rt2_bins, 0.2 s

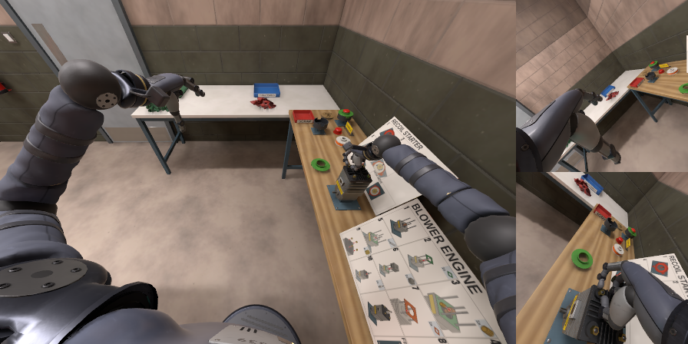R 744 -214 1030, 0 0 -100, 99 13 0, 1, tips 10 35 105, 27 57 107, 6 45 70, -10 41 63, -21 41 56. L 518 330 1326, 47 -4 -88, -88 8 -47, 96, tips 15 13 123, 24 -106 124, 6 -106 126, -10 -40 66, -22 -39 60. Base. Camera 127 22 1555, 66 19 -72, 27 -96 0

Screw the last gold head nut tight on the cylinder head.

0 128 128 128 128 128 128 242 132 127 128 123 129 128 128 128 128 128 128 128 128 128 128 128 128 128 128 128 128 0 128 128 128 128 128 128 128 128 128 128 128 128 128 128 128 128 128 128
